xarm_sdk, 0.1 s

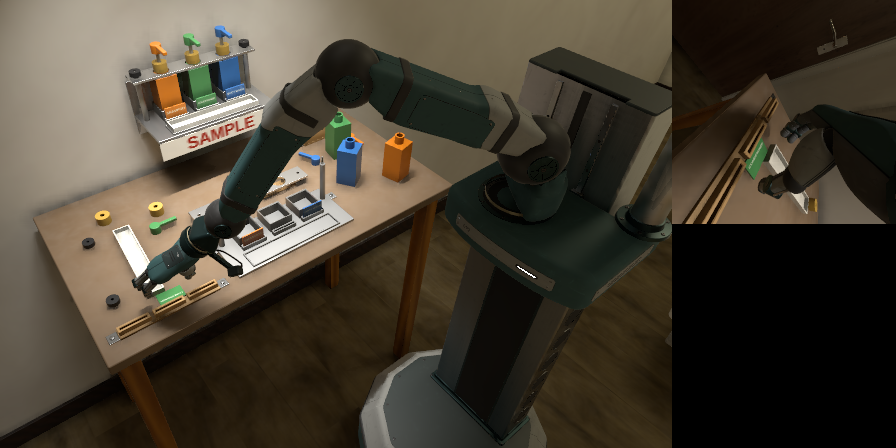R 597 -407 895, -2 -45 -89, 99 -11 3, 70, tips 15 4 124, 22 89 125, 4 89 125. Base. Camera 769 364 1720, -46 -58 -67, -79 61 2
arm.set_servo_cartesian([596.8, -406.6, 895.4, 177.8, 26.8, 82.5])
arm.set_gripper_position(618)
arm.move_thumb(15.1, 4.1, 124.1)
arm.move_index(21.6, 89.0, 125.0)
arm.move_middle(4.3, 88.9, 124.9)
base.move(0.0, 0.0, 0.0)

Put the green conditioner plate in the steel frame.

arm.set_servo_cartesian([598.1, -405.1, 892.0, 177.6, 27.1, 82.8])
arm.set_gripper_position(619)
arm.move_thumb(15.2, 4.2, 124.2)
arm.move_index(21.6, 89.4, 125.5)
arm.move_middle(3.9, 89.0, 124.8)
base.move(-0.2, 0.0, 0.0)
